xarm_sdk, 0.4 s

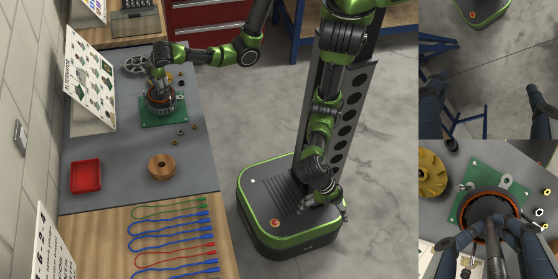R 541 -279 117, -2 4 -100, -37 93 5, 8, tips 0 -13 144, 12 14 146, -12 11 146. L 199 481 100, 0 0 -100, -81 59 0, 126, tips 0 75 145, 12 -74 147, -12 -74 147. Base. Camera 798 1129 1439, -20 -62 -76, -94 34 -3
right.set_servo_cartesian([540.7, -278.9, 116.8, 177.3, -0.1, -158.2])
right.set_gripper_position(55)
right.move_thumb(0.0, -12.5, 144.3)
right.move_index(11.5, 14.2, 146.1)
right.move_middle(-11.5, 11.2, 146.0)
left.set_servo_cartesian([198.8, 480.6, 100.2, -179.9, 0.0, -126.1])
left.set_gripper_position(850)
left.move_thumb(0.0, 75.2, 145.4)
left.move_index(11.5, -74.1, 146.5)
left.move_middle(-11.5, -74.1, 146.5)
base.move(0.0, 0.0, 0.0)

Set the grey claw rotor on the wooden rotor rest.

right.set_servo_cartesian([540.7, -279.6, 129.1, 177.4, -0.1, -158.2])
right.set_gripper_position(0)
right.move_thumb(0.0, 19.3, 124.0)
right.move_index(11.5, -14.6, 131.0)
right.move_middle(-11.5, -15.2, 131.9)
left.set_servo_cartesian([198.7, 480.5, 100.3, -179.9, 0.0, -126.1])
base.move(0.0, 0.1, 0.0)
